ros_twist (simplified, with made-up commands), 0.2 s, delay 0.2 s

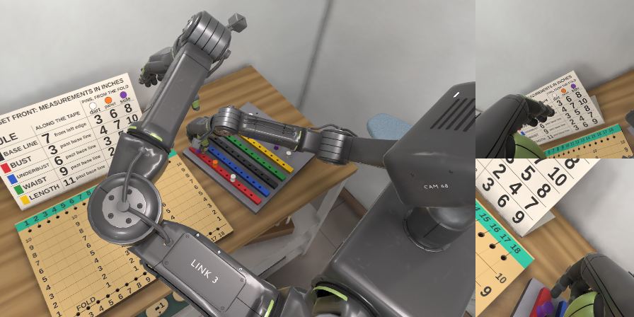R 627 -123 57, 1 0 -100, 100 -2 1, 15, tips 15 26 124, 15 69 125, 6 44 67, -10 40 60, -22 41 54. L 556 3 430, 0 0 -100, -100 0 0, 96, tips 15 12 123, 21 -106 124, 4 -106 125, -13 -107 122, -28 -104 102. Base. Camera 98 374 988, 35 -48 -81, -74 -67 7

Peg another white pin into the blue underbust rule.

right_twist: {linear: {x: -0.118, y: -0.154, z: 0.014}, angular: {x: 0.00, y: 0.00, z: 0.00}}
right_gripper: {position: 0.014}
right_thumb: {thumb_x: 0.000, thumb_y: 0.000, thumb_z: 0.000}
right_index: {index_x: 0.000, index_y: 0.000, index_z: 0.000}
right_middle: {middle_x: 0.000, middle_y: 0.001, middle_z: 0.005}
right_ring: {ring_x: 0.001, ring_y: -0.001, ring_z: 0.008}
right_little: {little_x: 0.000, little_y: 0.000, little_z: 0.000}
left_twist: {linear: {x: 0.000, y: 0.000, z: 0.000}, angular: {x: 0.00, y: 0.00, z: 0.00}}
left_gripper: {position: 0.096}
left_thumb: {thumb_x: 0.000, thumb_y: 0.000, thumb_z: 0.000}
left_index: {index_x: 0.000, index_y: 0.000, index_z: 0.000}
left_middle: {middle_x: 0.000, middle_y: 0.000, middle_z: 0.000}
left_ring: {ring_x: 0.000, ring_y: 0.000, ring_z: 0.000}
left_little: {little_x: 0.000, little_y: 0.000, little_z: 0.000}
cmd_vel: {linear: {x: 0.000, y: 0.000}, angular: {z: 0.00}}
